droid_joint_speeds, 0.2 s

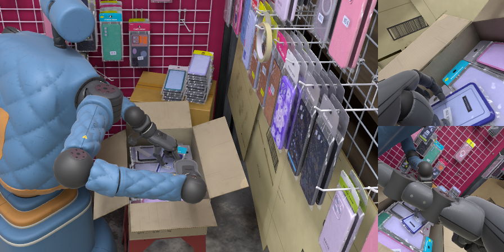R joints 101 146 -100 113 -26 72 79, 235 -503 735, 26 27 -93, 63 68 38, 44, tips 125 10 37, 28 100 125, 6 41 65, -13 37 59. L joints 71 -22 -92 84 18 -74 55, 385 -298 586, 4 -7 -100, -63 77 -8, 14, tips 14 -31 123, 27 -79 124, 6 -44 73, -13 -41 65. Torso joints 92. Camera -500 -1155 1684, 61 52 -60, 68 -73 6

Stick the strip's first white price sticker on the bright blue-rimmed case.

[0.00, 0.00, 0.00, 0.00, 0.00, 0.00, 0.00, 0.54, 0.000, 0.000, 0.000, 0.000, 0.000, 0.000, 0.000, 0.000, 0.000, 0.000, 0.000, 0.000, 0.02, -0.06, 0.03, -0.09, 0.02, 0.02, -0.03, 0.84, 0.000, 0.000, 0.000, 0.000, 0.000, 0.000, 0.000, 0.000, 0.000, 0.000, 0.000, 0.000, 0.000]
